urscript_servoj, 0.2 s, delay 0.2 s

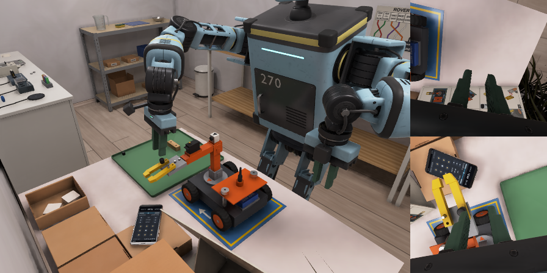R joints 118 7 -116 61 -71 74 56, 594 -58 1051, 12 -2 -99, -11 -99 1, 30. L joints 111 72 -96 125 93 -90 -128, 363 336 1048, 0 0 -100, 1 100 0, 23. Torso joints 496. Base. Camera 945 579 1517, -55 -66 -51, -76 65 -2
servoj([2.0609, 0.1143, -2.0204, 1.0731, -1.2400, 1.2847, 0.9844]) # right
rq_move(186) # right
servoj([1.9449, 1.2606, -1.6780, 2.1752, 1.6271, -1.5755, -2.2393]) # left
rq_move(201) # left
set_torso([0.496])
set_base([0.000, 0.000, 0.0000])

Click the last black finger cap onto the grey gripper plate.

servoj([2.0597, 0.3235, -2.1292, 1.2692, -1.3019, 1.2116, 1.3419]) # right
set_base([0.000, 0.000, 0.0003])
